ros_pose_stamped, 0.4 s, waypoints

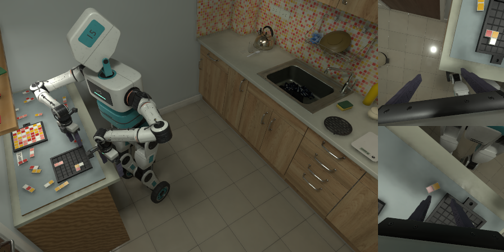R 350 -88 66, 0 0 -100, -16 99 0, 63. L 341 270 106, 0 0 -100, 0 -100 0, 128. Base. Camera 705 1091 1256, -55 -43 -72, -63 78 1
right_pose: {position: {x: 0.3499, y: -0.0884, z: 0.0664}, orientation: {x: -0.081, y: 0.997, z: 0.001, w: 0.001}}
right_gripper: {position: 0.0628}
left_pose: {position: {x: 0.3405, y: 0.2696, z: 0.1058}, orientation: {x: 1.000, y: 0.000, z: 0.000, w: 0.001}}
left_gripper: {position: 0.1280}
base: {forward: 0.0000, left: 0.0000, turn_left: 0.000}

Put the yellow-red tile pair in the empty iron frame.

right_pose: {position: {x: 0.3289, y: -0.1231, z: 0.0608}, orientation: {x: -0.341, y: 0.940, z: 0.000, w: -0.001}}
left_pose: {position: {x: 0.3406, y: 0.2695, z: 0.1060}, orientation: {x: 1.000, y: 0.000, z: 0.000, w: 0.000}}
base: {forward: -0.0002, left: 0.0000, turn_left: 0.000}
